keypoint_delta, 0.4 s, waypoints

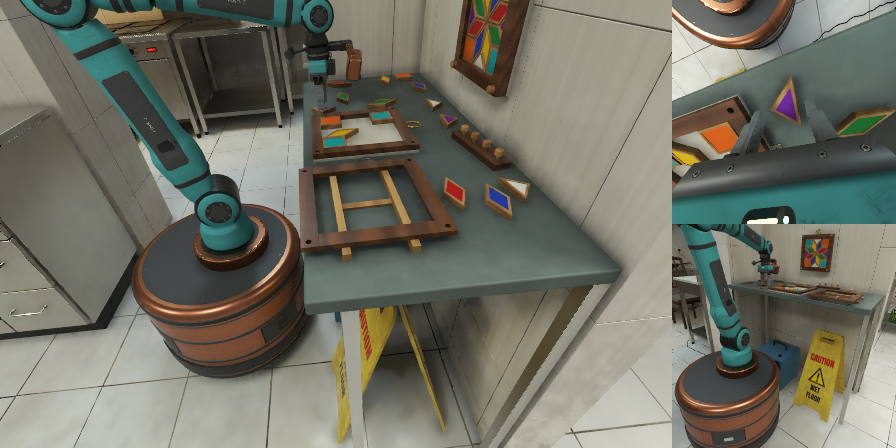R -62 335 1001, 0 100 0, 4 0 100, 57. Camera 1232, -4 63 78, 100 6 0

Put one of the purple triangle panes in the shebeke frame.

R501515501499500499498500499
